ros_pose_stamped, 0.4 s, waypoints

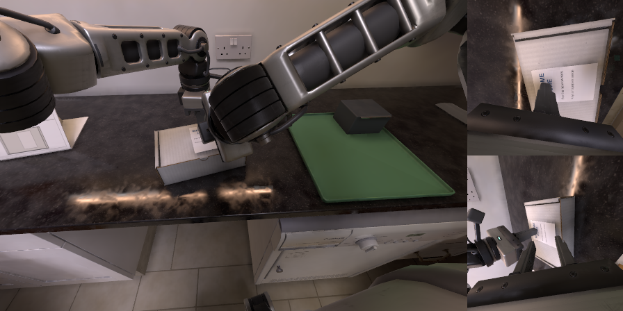R 414 -68 149, 70 4 -71, -70 -14 -70, 39. L 539 -43 85, 1 0 -100, -95 31 -1, 0. Base. Head -15 46. Camera 117 -21 390, 67 -18 -72, -26 -96 0
right_pose: {position: {x: 0.4138, y: -0.0682, z: 0.1493}, orientation: {x: -0.704, y: 0.601, z: -0.274, w: 0.261}}
right_gripper: {position: 0.0390}
left_pose: {position: {x: 0.5393, y: -0.0433, z: 0.0853}, orientation: {x: -0.589, y: 0.808, z: -0.002, w: 0.004}}
left_gripper: {position: 0.0000}
base: {forward: 0.0000, left: 0.0000, turn_left: 0.000}
head: {pan: -0.267, tilt: 0.801}

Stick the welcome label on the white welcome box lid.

right_pose: {position: {x: 0.4052, y: -0.1572, z: 0.1639}, orientation: {x: -0.794, y: 0.540, z: -0.223, w: 0.168}}
right_gripper: {position: 0.0470}
left_pose: {position: {x: 0.5058, y: -0.0442, z: 0.0985}, orientation: {x: -0.589, y: 0.808, z: -0.001, w: 0.003}}
left_gripper: {position: 0.0335}
head: {pan: -0.265, tilt: 0.800}
